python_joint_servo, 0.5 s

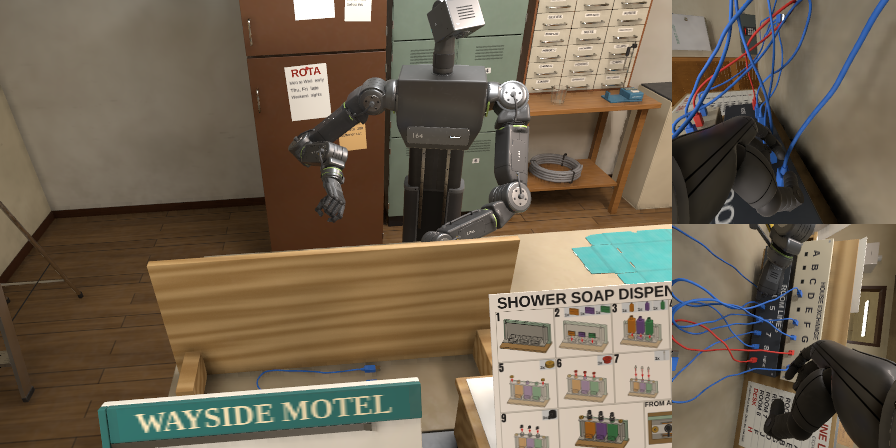R joints -6 52 0 136 27 -63 -27, 468 -304 247, 56 -47 -68, 64 77 0, 16, tips 14 20 91, 14 60 91, 5 37 63, -9 34 56, -18 33 49. L joints 38 7 -59 69 12 -33 -33, 614 -49 69, 71 16 -68, -21 98 1, 10, tips 16 -23 90, 15 -53 92, 5 -38 53, -9 -37 47, -19 -35 42. Torso joints 817. Base. Camera 1653 -3 1019, -82 -18 -54, -19 98 -4
right.servo_j([-0.103, 0.901, -0.007, 2.380, 0.473, -1.096, -0.475])
right.gripper.move(0.016)
right.move_thumb(0.014, 0.020, 0.091)
right.move_index(0.014, 0.060, 0.091)
right.move_middle(0.005, 0.037, 0.063)
right.move_ring(-0.009, 0.034, 0.056)
right.move_little(-0.018, 0.033, 0.049)
left.servo_j([0.658, 0.129, -1.023, 1.207, 0.215, -0.574, -0.582])
left.gripper.move(0.010)
left.move_thumb(0.016, -0.023, 0.090)
left.move_index(0.015, -0.053, 0.092)
left.move_middle(0.005, -0.038, 0.053)
left.move_ring(-0.009, -0.037, 0.047)
left.move_little(-0.019, -0.035, 0.042)
torso.move(0.817)
base.move(0.000, 0.000, 0.000)

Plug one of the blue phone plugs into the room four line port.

right.move_thumb(0.014, 0.019, 0.090)
right.move_ring(-0.009, 0.033, 0.056)
left.servo_j([0.653, 0.130, -1.021, 1.215, 0.209, -0.578, -0.579])
left.gripper.move(0.002)
left.move_thumb(0.015, -0.028, 0.090)
left.move_index(0.016, -0.049, 0.092)
left.move_middle(0.005, -0.036, 0.062)
left.move_ring(-0.009, -0.034, 0.056)
left.move_little(-0.018, -0.033, 0.050)
